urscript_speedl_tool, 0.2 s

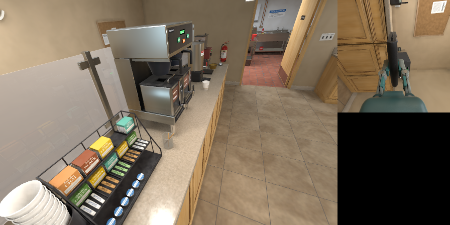R -173 894 3614, -93 0 38, 0 -100 0, 16. Base. Camera 1800, -5 55 83, 100 9 0

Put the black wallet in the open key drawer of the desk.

speedl(in_tool([-0.004, 0.001, 0.000, 0.00, 0.00, 0.00]), a=5)
rq_move(255)
set_base([0.075, 0.107, -0.01])
